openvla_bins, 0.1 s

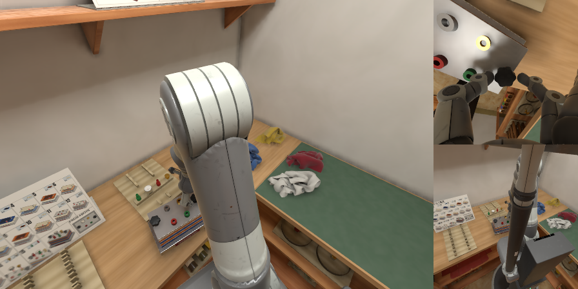R -96 228 810, 3 72 70, 48 -62 62, 43, tips 0 -34 176, 30 124 157, 0 32 178, -30 124 157. Base. Head -35 41. Camera 1719, 0 -75 -66

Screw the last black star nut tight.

128 128 128 127 101 104 72 128 128 128 128 128 128 128 128 128 128 128 128 128 128 128 128 128
